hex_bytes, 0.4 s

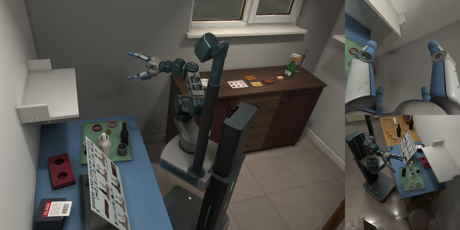R -137 755 1444, -86 29 43, 34 -31 89, 160, tips 0 -93 158, 93 0 158, 0 93 158, -93 0 158. Base. Camera 1211, 5 60 80, 100 -8 0

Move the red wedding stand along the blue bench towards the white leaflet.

80080080080080080000080080080080080080080080080080080080088F811B44
